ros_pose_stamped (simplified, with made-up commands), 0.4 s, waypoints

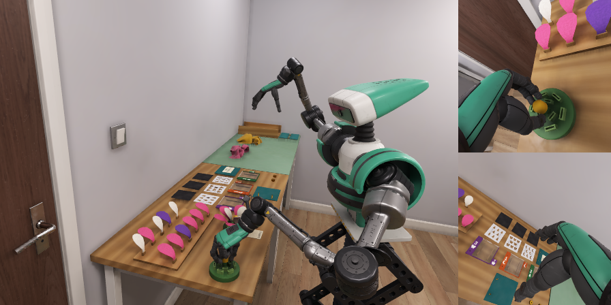R 352 -357 482, 1 0 -100, 96 -29 1, 96, tips 15 -12 123, 21 106 124, 4 106 125, -13 107 122, -28 104 102. L 505 179 60, 2 -4 -100, -96 -27 -1, 25, tips 14 -25 125, 24 -66 125, 7 -63 125, -10 -42 57, -22 -41 52. Base. Camera 497 1034 695, 1 -95 -30, -100 -3 5
right_pose: {position: {x: 0.3523, y: -0.3574, z: 0.4816}, orientation: {x: 0.805, y: 0.594, z: 0.003, w: 0.001}}
right_gripper: {position: 0.0960}
right_thumb: {thumb_x: 0.0150, thumb_y: -0.0120, thumb_z: 0.1231}
right_index: {index_x: 0.0211, index_y: 0.1057, index_z: 0.1242}
right_middle: {middle_x: 0.0040, middle_y: 0.1063, middle_z: 0.1253}
right_ring: {ring_x: -0.0125, ring_y: 0.1067, ring_z: 0.1216}
right_little: {little_x: -0.0281, little_y: 0.1044, little_z: 0.1022}
left_pose: {position: {x: 0.5046, y: 0.1792, z: 0.0600}, orientation: {x: 0.796, y: -0.604, z: 0.022, w: 0.009}}
left_gripper: {position: 0.0246}
left_thumb: {thumb_x: 0.0143, thumb_y: -0.0249, thumb_z: 0.1247}
left_index: {index_x: 0.0242, index_y: -0.0657, index_z: 0.1254}
left_middle: {middle_x: 0.0068, middle_y: -0.0632, middle_z: 0.1251}
left_ring: {ring_x: -0.0096, ring_y: -0.0421, ring_z: 0.0566}
left_little: {little_x: -0.0219, little_y: -0.0411, little_z: 0.0516}
base: {forward: 0.0000, left: 0.0000, turn_left: 0.000}

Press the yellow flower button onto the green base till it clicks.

right_pose: {position: {x: 0.3526, y: -0.3572, z: 0.4815}, orientation: {x: 0.805, y: 0.594, z: 0.003, w: 0.001}}
left_pose: {position: {x: 0.5046, y: 0.1792, z: 0.0641}, orientation: {x: 0.796, y: -0.604, z: 0.019, w: 0.009}}
left_gripper: {position: 0.0272}
left_thumb: {thumb_x: 0.0153, thumb_y: -0.0250, thumb_z: 0.1248}
left_index: {index_x: 0.0242, index_y: -0.0680, index_z: 0.1254}
left_middle: {middle_x: 0.0068, middle_y: -0.0667, middle_z: 0.1252}
left_ring: {ring_x: -0.0096, ring_y: -0.0404, ring_z: 0.0617}
left_little: {little_x: -0.0210, little_y: -0.0390, little_z: 0.0582}
